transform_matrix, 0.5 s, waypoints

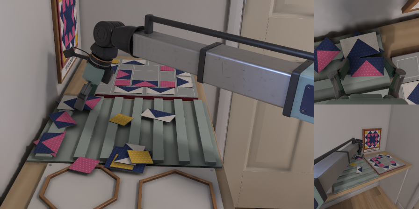R 948 86 21, 32 18 -93, 49 -87 0, 88. Base. Camera 141 730 510, 57 -70 -44, -76 -65 4
matrix: 0.808 0.493 0.322 0.948 0.458 -0.870 0.184 0.086 0.371 -0.002 -0.929 0.021; gripper: 0.088
base: 0.000 0.000 0.000

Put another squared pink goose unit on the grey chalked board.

matrix: 0.806 0.497 0.321 0.946 0.461 -0.868 0.186 0.069 0.371 -0.002 -0.929 0.036; gripper: 0.085
